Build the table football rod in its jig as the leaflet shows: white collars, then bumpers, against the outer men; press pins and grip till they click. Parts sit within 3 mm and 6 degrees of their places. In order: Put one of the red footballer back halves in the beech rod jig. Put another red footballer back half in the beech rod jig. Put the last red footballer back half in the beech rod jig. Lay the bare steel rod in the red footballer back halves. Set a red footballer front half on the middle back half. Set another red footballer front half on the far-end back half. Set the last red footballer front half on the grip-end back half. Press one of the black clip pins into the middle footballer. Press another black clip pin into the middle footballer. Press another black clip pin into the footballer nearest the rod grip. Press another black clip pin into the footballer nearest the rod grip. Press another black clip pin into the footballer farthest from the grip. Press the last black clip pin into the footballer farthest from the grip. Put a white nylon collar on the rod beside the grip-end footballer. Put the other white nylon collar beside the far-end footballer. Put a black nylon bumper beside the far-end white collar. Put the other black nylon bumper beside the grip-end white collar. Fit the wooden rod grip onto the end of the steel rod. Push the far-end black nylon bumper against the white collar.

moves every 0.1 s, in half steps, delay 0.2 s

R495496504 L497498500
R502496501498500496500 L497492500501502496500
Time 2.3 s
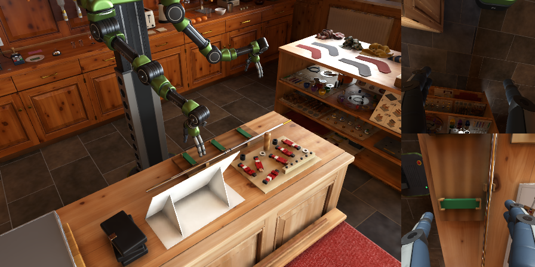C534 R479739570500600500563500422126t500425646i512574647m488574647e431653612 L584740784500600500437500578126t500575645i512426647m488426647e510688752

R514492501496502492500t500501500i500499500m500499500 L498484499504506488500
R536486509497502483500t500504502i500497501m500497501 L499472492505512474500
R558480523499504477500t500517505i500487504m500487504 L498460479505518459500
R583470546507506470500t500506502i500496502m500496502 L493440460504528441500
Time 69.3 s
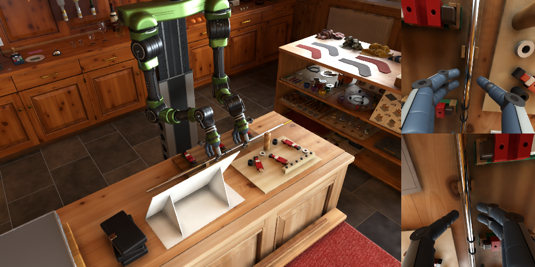C534 R505756569500600500443500582032t500475645i512524647m488524647e427723633 L543757595500600500556500417031t500525646i512476647m488476647e519723692

Rt500504500i500495500m500495500 Lt500494500i500505500m500505500
Rt500504500i500495500m500495500 Lt500494500i500505500m500505500
Rt500504500i500495500m500495500 Lt500494500i500505500m500505500
Rt500504500i500495500m500495500 Lt500494500i500505500m500505500
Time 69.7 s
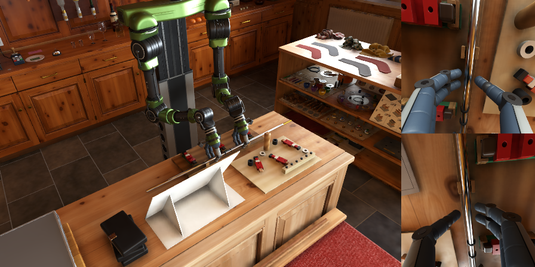C534 R505757569500600500443500582024t500478645i512519647m488519647e427723633 L543758595500600500556500417023t500520646i512480647m488480647e519723693

Rt500504500i500495500m500494500 Lt500495500i500505500m500505500
Rt500504500i500495500m500495500 Lt500499500i500505500m500505500
Rt500504501i500499500m500499500 Lt500496498i500503499m500503499
Rt500504500i500501499 Lt500488495i500507497m500507497
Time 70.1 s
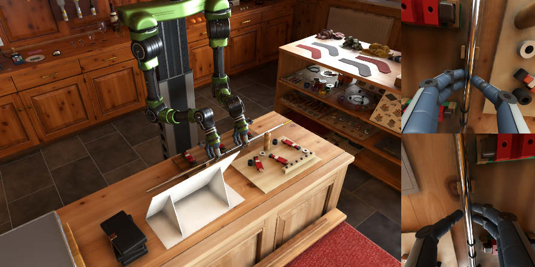C534 R505758569500600500443500582014t500483645i512514647m488514647e427723633 L543758595500600500556500417011t500514646i512485647m488485647e519723693

Rt500503498i500496498m500495498 Lt500481490i500512494m500512494
Rt500509495i500489496m500488495 Lt500480490i500513494m500513494
Rt500515492i500484494m500483493 Li500514494m500514494
Rt500516493i500484494m500483493 Lt500482492
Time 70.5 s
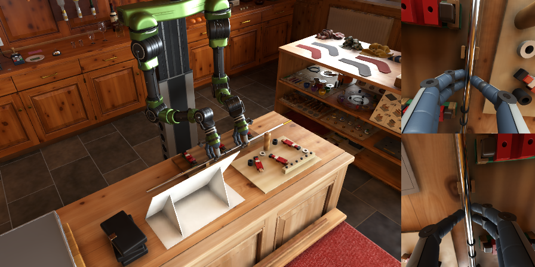C534 R505757569500600500443500582011t500486645i512514646m488514647e427723633 L543758595500600500556500417009t500512645i512487646m488487646e519723692

hold
Rt500515493
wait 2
R500492500 L499492502
R499484502 L499484502
R498472503 L496472505
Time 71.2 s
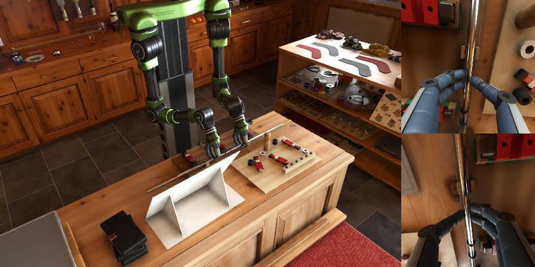C534 R505758570500600500443500582008t500487644i512512646m488512647e427723633 L543758595500600500556500417008t500511645i512486646m488487646e519723693

R494464511 L493464512
R485460524 L484460525
R473460540 L473460540
R462468554 L462470554
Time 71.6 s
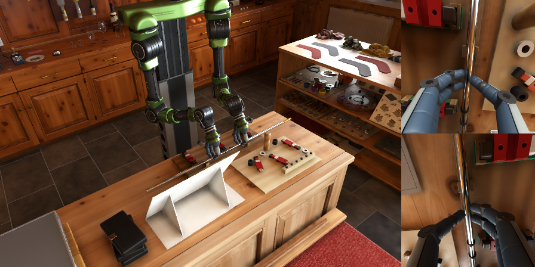C534 R504755570500600500443500582008t500487644i512512646m488512647e427723633 L542755596500600500557500417008t500511645i512486646m488487646e519723692

R456480562 L458482561
R459494559 L460496560
R465506551 L466506552
R475510537 L475510537
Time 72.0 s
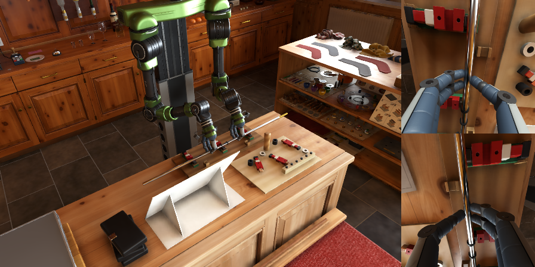C534 R499750577500600500443500582008t500487644i512512646m488512647e421722637 L537750603500600500557500418008t500511645i512486646m488487646e518723699

R486508522 L485508524
R492504511 L492504511
hold
hold
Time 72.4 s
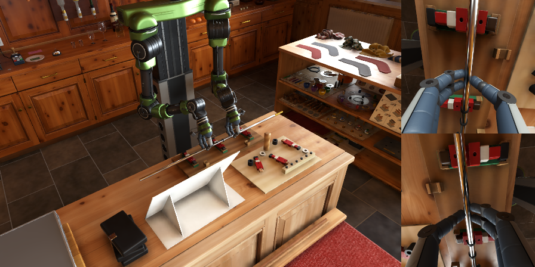C534 R495751584500600500443500582008t500487644i512512646m488512647e415721640 L533751610500600500556500417008t500511645i512486646m488487646e518722706

hold
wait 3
R500506503 L500506503
R500514503 L499514504
R499518504 L499518504
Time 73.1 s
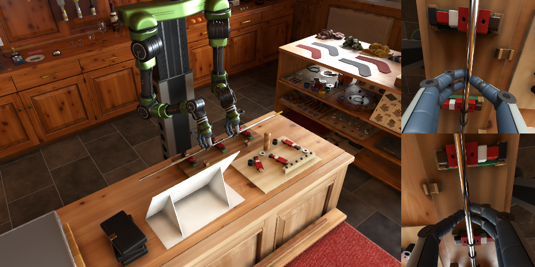C534 R494751584500600500443500582008t500487644i512512646m488512647e414721641 L533752610500600500557500417008t500511645i512486646m488487646e518722707

R498518503 L498518503
R498516503 L499516502
R499514502t500511495i500489495m500488495 L499514502t500487494i500512495m500511495
Rt500504499i500496499m500496499 L499510502t500496499i500504499m500504499
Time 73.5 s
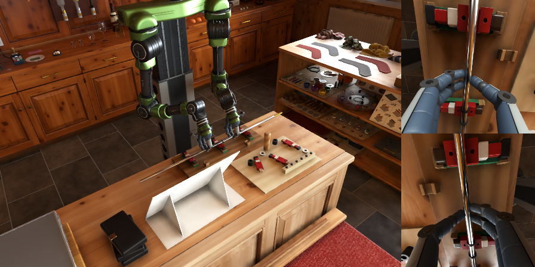C534 R495754584500600500443500582008t500487644i512512646m488512647e413721641 L533755610500600500557500418008t500511645i512486646m488487646e518722708

Rt500499500i500501500m500501500 Lt500501500i500499500m500499500
R499502502t500498500i500502500m500502500 Lt500502500i500498500m500498500
Rt500497500i500503500m500503500 Lt500503500i500496500m500496500
Rt500496500i500504500m500504500 Lt500503500i500495500m500495500
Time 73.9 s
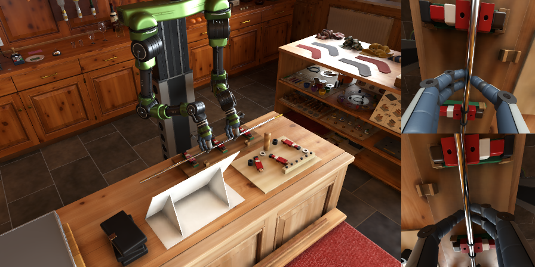C534 R495756584500600500443500582010t500486645i512513647m488513647e413721641 L533756610500600500556500417010t500513646i512486647m488486646e518722708

Rt500493501i500507500m500507500 Lt500508500i500495500m500495500
Rt500495501 Lt500506500
Li500498500m500498500
hold
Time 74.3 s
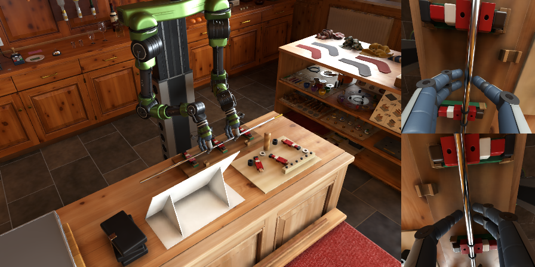C534 R495756584500600500443500582019t500481645i512517647m488517647e413721641 L533757610500600500556500417020t500518646i512481646m488481646e518722708

hold
hold
R499490502 L504486505498498499500
R500480503498500499500t500496500i500504500m500504499 L511472508497496500500t500504500i500496500m500496500
R510468503498502496500t500488500i500512500m500512499 L533456522490488500500t500509500i500491500m500491500
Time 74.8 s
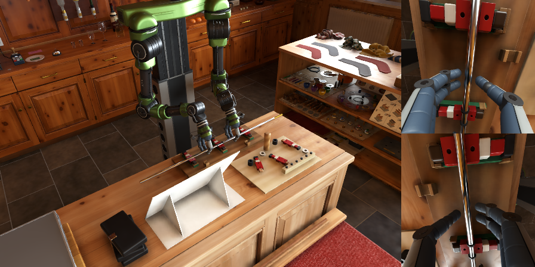C534 R495756584500600500443500582026t500478645i512521647m488521647e413721642 L533757610500600500556500417025t500522646i512479646m488480646e518722708

R523458502498504493500t500480500i500520500m500520500 L563446536483480503500
R546452499497508490500t500475500i500525500m500525500 L600440547476468502500
R566450494497512488500t500473500i500527500m500527500 L630436549470458500500
R582458486497516488500t500473500i500528500m500528500 L650434546468452496500
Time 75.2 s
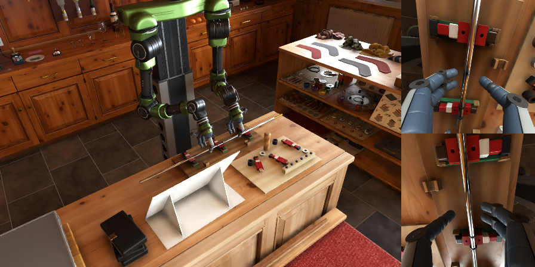C534 R497751584502600499444502583055t500463646i512535647m488535647e414721641 L539750614499600494562496422041t500530646i512472647m488472647e516721711

R590470479500518487500t500478499i500523499m500523499 L658434545466448492500
R593482472500518490500m500514499 L661436552466448489500
R595492466500520493500 L656432558465450487500
R595500463501520496500 L639412561466454482500
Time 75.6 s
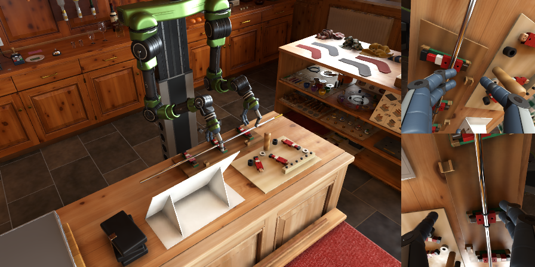C534 R510745582509600498452506587118t500432646i512567647m488567647e423722635 L563740620504597477580483443043t500531646i512471647m488471647e509720714

R593506462502520497500t500499500 L622394563467460478500
R591510461503520500500 L617402577469460475500
R591512461504520501500 L623424593472456477500
R591512461503520502500 L624444612475452479500
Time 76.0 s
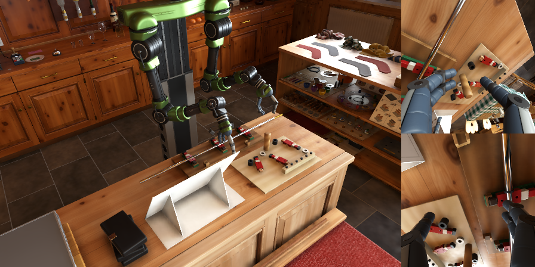C534 R525746576511599498462506592125t500429645i512570647m488570647e438722628 L585726629520590461589467469043t500531646i512470647m488471647e504720711

R593514462502520504500 L621452622477452478500
R593514462502520504500 L615454630478452476500
R592514463501520506500 L610454634477454473500
R588512465502520507500 L610450624479460472500
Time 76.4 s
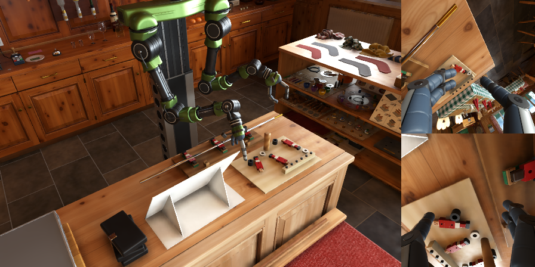C534 R541748569508600499472504596125t500428645i512570647m488570647e453718621 L606716646540581457589454497043t500531646i512470647m488471647e500720706

R581512468501518508500 L609446608481466471500
R570512472501516508500 L603448589485472474500
R558514478501514508500 L594454572488478476500
R538514486 L575462553490484480500
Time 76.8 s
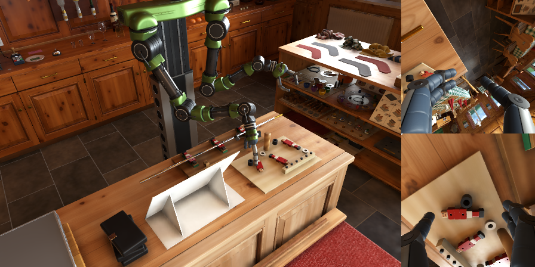C534 R555751564504600499483501599125t500428645i512570647m488570647e469711615 L624707665560568459579443521043t500531646i512470647m488471647e501721699

R519514491 L555470540494488485500
R505512496 L531480525
R500508497500500500500
hold
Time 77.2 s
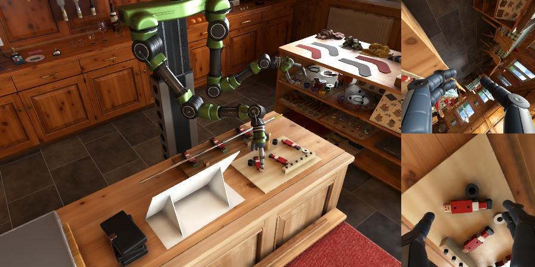C534 R561753561500600500488500599125t500428645i512570647m488570647e479705612 L637702674570559461571437531043t500531646i512470647m488471647e509722696

hold
hold
hold
hold
hold
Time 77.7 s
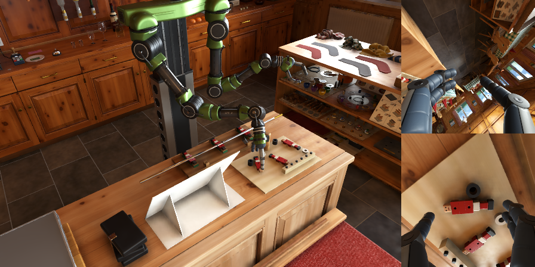C534 R562754561500600500488500599125t500428645i512570647m488570647e479704611 L638701675571559462570436532043t500531646i512470647m488471647e511722696

hold
hold
hold
L496498499
R496498499
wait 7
R499512502
R500524503
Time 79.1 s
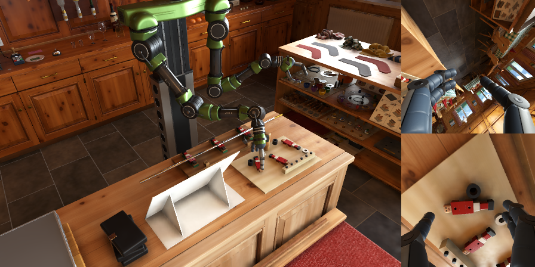C534 R561754561500600500488500599125t500428645i512570647m488570647e479704611 L638701675571559462570436532043t500531646i512470647m488471647e511722696

R500532503
R499532502
R497526500
R497522500
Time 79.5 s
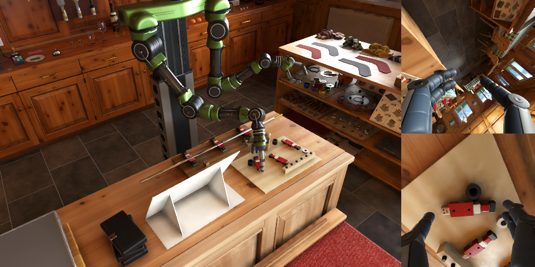C534 R562758561500600500488500599125t500428645i512570647m488570647e479704611 L638701675571559462570436532043t500531646i512470647m488471647e511722696

R497516500
R497510500t500505500i500496500m500496500
Rt500506500i500495500m500495500
Rt500505500i500495500m500495500
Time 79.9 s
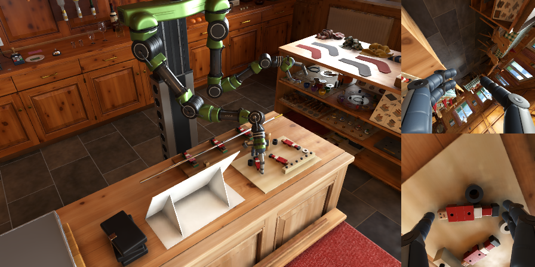C534 R562762561500600500488500599125t500429645i512570647m488570647e479704611 L638701675571559462570436532043t500531646i512470647m488471647e511722696

Rt500504500i500495500m500495500
Rt500504501i500498501m500498501
Rt500508502i500495501m500495501
Rt500513503i500492502m500492502
Ri500491502m500491502
Rt500512502i500489502m500490502
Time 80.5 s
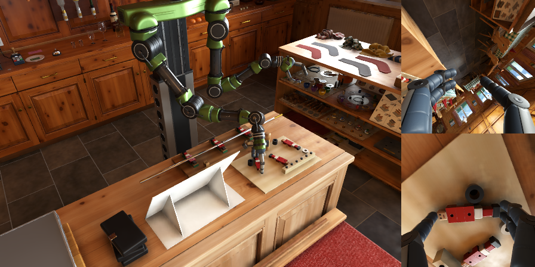C534 R562762561500600500488500599112t500435646i512565647m488565647e479704611 L638701675571559462570436532043t500531646i512470647m488471647e511722696

Rm500489502
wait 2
R496488502
R492474507500498497500
R476460522498494493500
R456450542496490489500
R432444564494484488500
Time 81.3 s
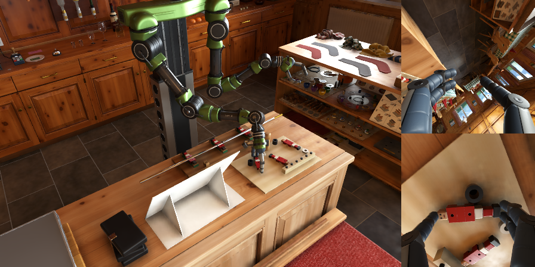C534 R562761561501600500488500599111t500436646i512565647m488564647e479705612 L638701675571559462570436532043t500531646i512470647m488471647e511722696

R412442582496480489500
R397448593498476493500
R389454597501472498500
R385464599502468504500
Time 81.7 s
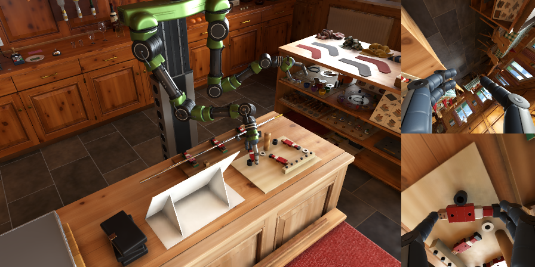C534 R553753570507600497480504598111t500436646i512565647m488564647e466713618 L638701675571559461570436532043t500531646i512470647m488471647e511722696

R385472599501466508500
R390478595502466511500
R396482590503466510500
R409486579503470510500
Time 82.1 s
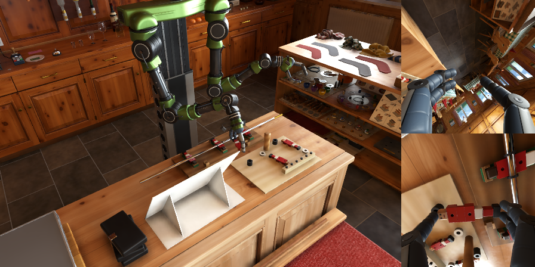C534 R536746585507600498465504593111t500436646i512565647m488564647e448720626 L638701675571559461570436532043t500531646i512470647m488471647e511722696

R421490566501474508500
R445498547501480506500
R464504528501488506500
R480508517500492503500
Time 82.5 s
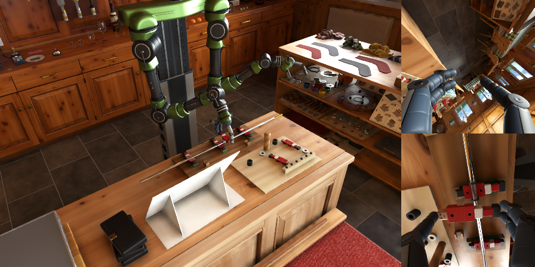C534 R520744598502600499449502586111t500436646i512565647m488564647e433722631 L638701675571559461570436532043t500531646i512470647m488471647e511722696

R487506510
R492504507502498501500
R495502504
hold
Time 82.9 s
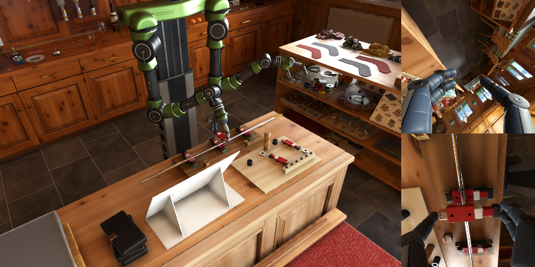C534 R516745602500600500444501583111t500436646i512565647m488564647e428723632 L638701675571559462570436532043t500531646i512470647m488471647e511722696

hold
hold
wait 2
R488504493500498497500
R478512486501496496500
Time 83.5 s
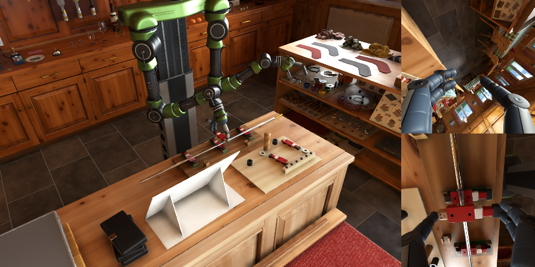C534 R515745603500600500444500583111t500436646i512565647m488564647e428723633 L638701675571559462570436532043t500531646i512470647m488471647e511722696

R474520485501496496500
R477524488
R483524493
R491524496
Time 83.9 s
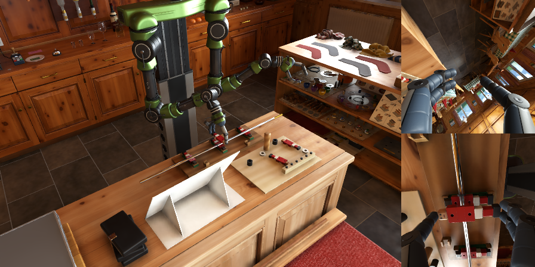C534 R513747601501600501442500582111t500436646i512565647m488564647e424723633 L638701675571559462570436532043t500531646i512470647m488471647e511722696

R496518499
hold
hold
hold
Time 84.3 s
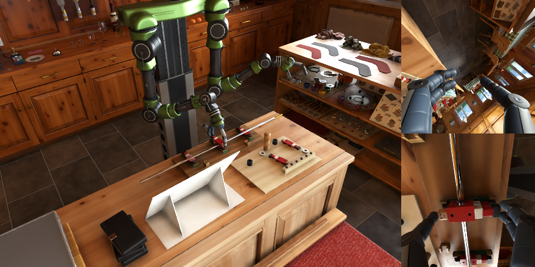C534 R512751600502600501442500581111t500436646i512565647m488564647e421722634 L638701675571559462570436532043t500531646i512470647m488471647e511722696

hold
R497504500
R497508500
R497510500
R497510500t500508502i500492502m500492502
Rt500503501i500497501m500497501
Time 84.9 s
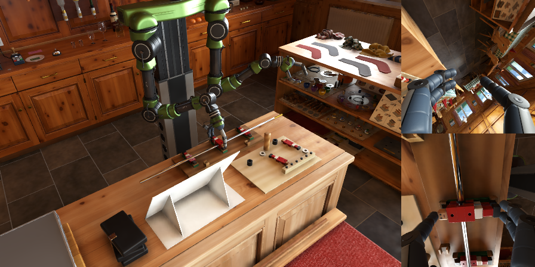C534 R512752600502600501442500581111t500436646i512565647m488564647e421722634 L638701675571559462570436532043t500531646i512470647m488471647e511722696

Rt500499500i500501500m500501500
Rt500498500i500502500m500502500
Rt500497500i500503500m500503500
Ri500503500m500503500
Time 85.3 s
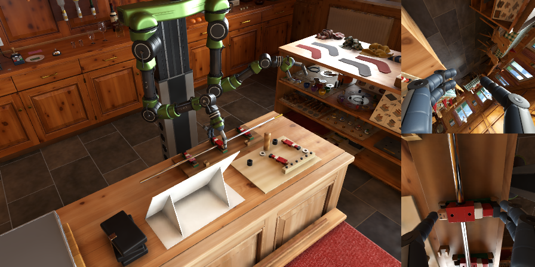C534 R512753600502600501442500582113t500435646i512565647m488565647e420722634 L638701675571559462570436532043t500531646i512470647m488471647e511722696

R499500502t500498500
Rt500498500
R499498502
R497490500t500499500
R497482500
R497472500
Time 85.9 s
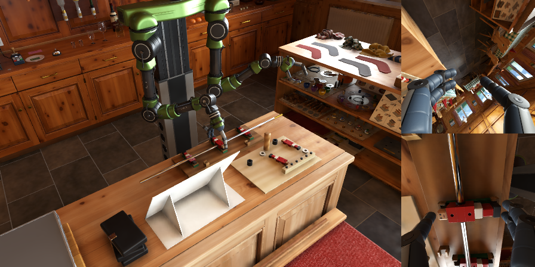C534 R512753600502600501442500582122t500430646i512569647m488569647e420722634 L638701675571559462570436532043t500531646i512470647m488471647e511722696

R499468502
R499472502
R499480502
hold
